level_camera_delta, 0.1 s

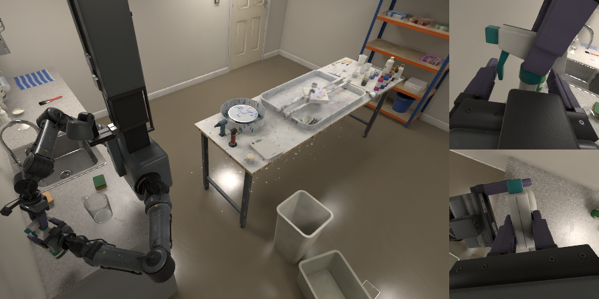R -730 981 597, -8 98 -20, -93 0 36, 28. L -741 1019 591, -93 -1 37, 37 0 93, 83. Base. Camera 1324, 2 68 73, 100 -2 0

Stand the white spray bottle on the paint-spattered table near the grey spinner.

R500497500500500500472 L500500499500500500500
